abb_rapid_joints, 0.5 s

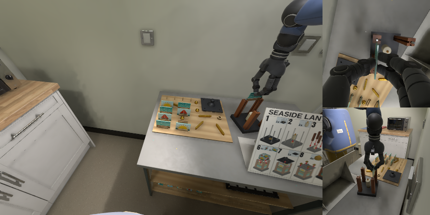R joints 127 32 -132 91 -72 32 -66, 832 -298 212, -4 -1 -100, -89 -46 4, 0, tips 0 -11 176, 15 11 178, -15 10 178. Torso joints 589. Base. Camera 136 21 611, 70 24 -68, 32 -95 0
MoveAbsJ [127.5,32.1,-132.4,91.2,-71.6,31.6,-65.6], vmax, fine, tool0;
g_MoveTo 0.0;
Set_thumb [0.0,-11.0,176.1];
Set_index [15.2,10.6,177.8];
Set_middle [-15.2,9.9,178.2];
Set_torso [589.1];
Set_base [0.0,0.0,0.0];

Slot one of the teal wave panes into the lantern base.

MoveAbsJ [124.8,31.5,-132.6,90.2,-71.2,31.5,-65.9], vmax, fine, tool0;
g_MoveTo 0.3;
Set_thumb [0.0,2.0,169.8];
Set_index [15.2,0.3,173.6];
Set_middle [-15.2,-0.4,173.8];
